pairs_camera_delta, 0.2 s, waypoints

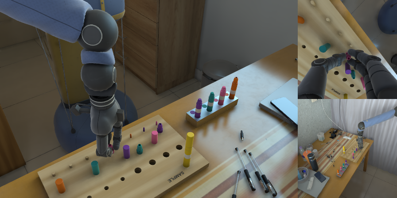R -112 137 818, 0 73 68, 18 -67 72, 2, tips 0 -14 177, 15 10 178, -15 10 178. Base. Camera 686, 0 -77 -64

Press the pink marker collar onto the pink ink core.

position x=+18 y=-34 z=-15 rotation rx=-0.2 ry=-1.2 rz=-1.1 grip=-2 thumb thumb_x=+0 thumb_y=+5 thumb_z=-2 index index_x=+0 index_y=-4 index_z=-2 middle middle_x=+0 middle_y=-3 middle_z=-2 | base forward=+0 left=+0 turn_left=+0.0
